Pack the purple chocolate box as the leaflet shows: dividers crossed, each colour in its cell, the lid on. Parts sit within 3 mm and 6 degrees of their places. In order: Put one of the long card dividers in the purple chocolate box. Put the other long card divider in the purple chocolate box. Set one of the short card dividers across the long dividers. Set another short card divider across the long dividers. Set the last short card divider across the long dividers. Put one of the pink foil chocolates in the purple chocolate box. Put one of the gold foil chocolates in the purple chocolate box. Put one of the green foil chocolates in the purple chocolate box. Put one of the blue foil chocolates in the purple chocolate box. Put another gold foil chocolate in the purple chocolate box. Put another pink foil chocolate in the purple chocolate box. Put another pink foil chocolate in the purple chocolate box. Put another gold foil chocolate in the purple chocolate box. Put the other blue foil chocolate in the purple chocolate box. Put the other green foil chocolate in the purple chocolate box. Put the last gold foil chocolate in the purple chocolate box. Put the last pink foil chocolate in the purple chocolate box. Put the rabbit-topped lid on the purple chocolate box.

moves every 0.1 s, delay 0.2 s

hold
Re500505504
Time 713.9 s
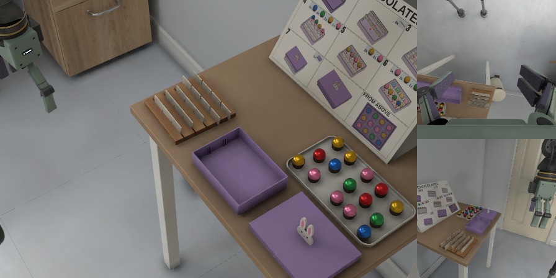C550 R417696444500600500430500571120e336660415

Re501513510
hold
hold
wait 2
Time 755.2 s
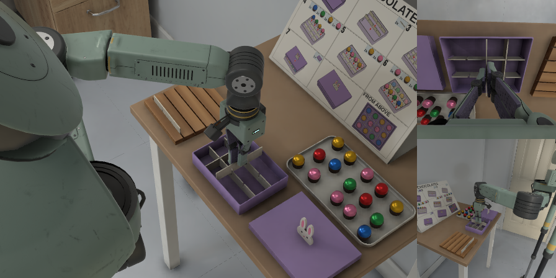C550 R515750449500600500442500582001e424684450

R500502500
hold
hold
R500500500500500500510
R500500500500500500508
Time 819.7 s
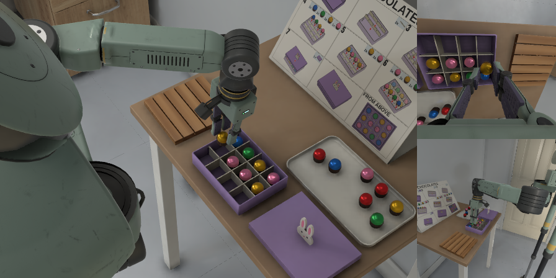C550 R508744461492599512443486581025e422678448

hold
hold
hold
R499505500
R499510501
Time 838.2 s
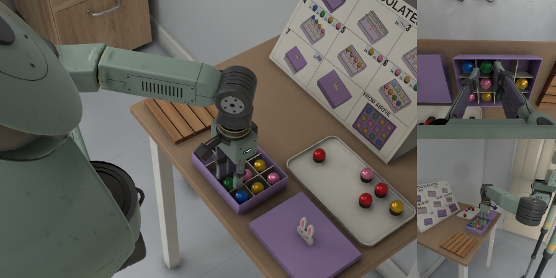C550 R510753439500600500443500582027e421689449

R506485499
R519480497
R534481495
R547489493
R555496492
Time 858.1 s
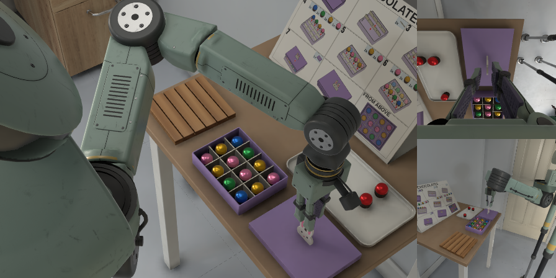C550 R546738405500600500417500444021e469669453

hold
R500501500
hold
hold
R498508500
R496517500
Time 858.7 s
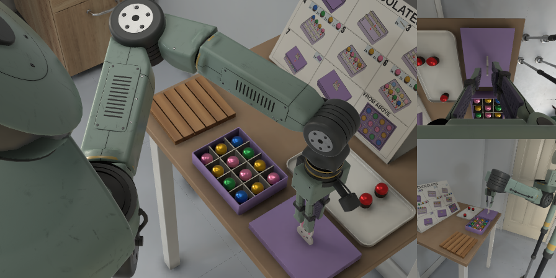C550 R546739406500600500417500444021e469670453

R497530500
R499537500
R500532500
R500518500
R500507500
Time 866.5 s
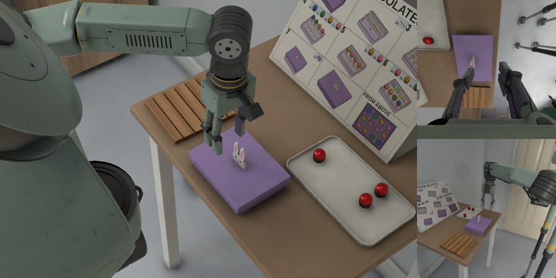C550 R507720438500600500418500443050e417666442

hold
hold
hold
hold
hold
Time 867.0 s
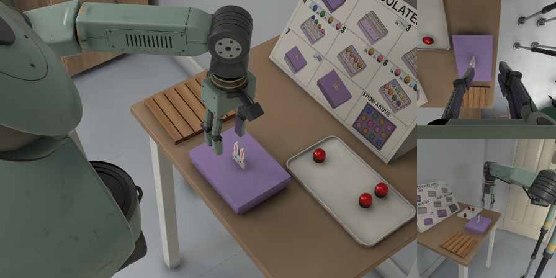C550 R507720438500600500418500443050e417666442

hold
hold
hold
hold
hold
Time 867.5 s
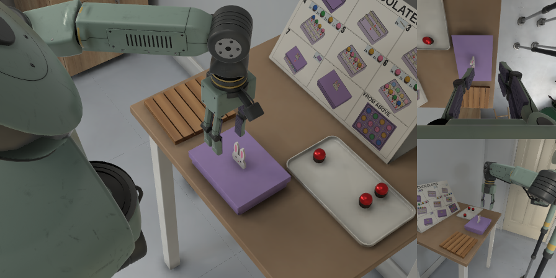C550 R507720438500600500418500443050e417666442

done
